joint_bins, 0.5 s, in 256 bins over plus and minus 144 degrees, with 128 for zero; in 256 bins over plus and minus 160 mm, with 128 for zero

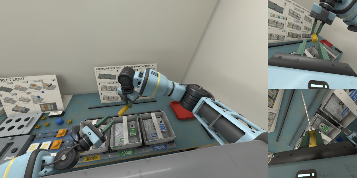R joints 82 14 -73 88 72 -102 114, 456 -28 197, -2 0 -100, -70 -72 1, 20. L joints 45 57 -83 131 -60 -32 -66, 368 80 201, 70 -71 -4, -70 -69 16, 39. Torso joints 506. Base. Head -8 42. Camera 111 -11 638, 74 -10 -67, -14 -99 0

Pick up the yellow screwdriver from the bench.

128 127 128 128 128 128 129 0 128 127 127 128 130 127 126 91 128 128 128 128 128 128
